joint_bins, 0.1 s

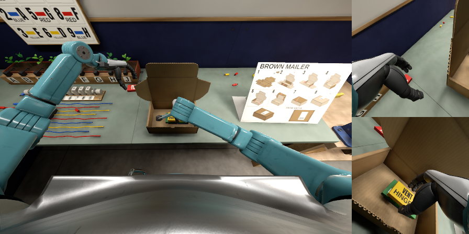R joints 38 11 -64 103 4 -92 64, 434 -5 57, 1 0 -100, 100 2 1, 61, tips 15 8 125, 21 85 126, 3 84 126. L joints 53 39 -37 81 68 -70 7, 566 233 164, -12 -26 -96, -93 35 2, 72, tips 15 -3 124, 21 -90 125, 4 -90 125. Torso joints 473. Base. Head 0 57. Camera 95 0 566, 54 0 -84, 0 -100 0

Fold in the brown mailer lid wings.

129 127 129 131 129 124 127 168 128 128 128 128 128 128 128 128 128 130 127 128 125 127 127 127 191 128 128 128 128 128 128 128 128 128 128 128 128 128 128 128
